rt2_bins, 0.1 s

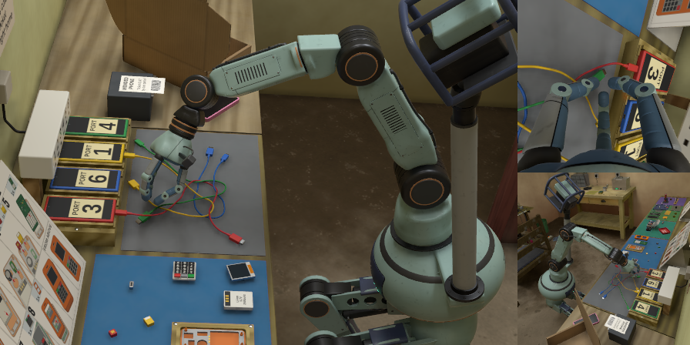R 617 110 58, 38 44 -81, 92 -26 29, 16, tips 0 -16 147, 14 8 146, -14 8 146. Base. Camera 556 1529 1227, -9 -79 -61, -99 5 9

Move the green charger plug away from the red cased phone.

0 128 128 127 128 128 128 224 128 128 128 128 128 128 128 128 128 128 128 128
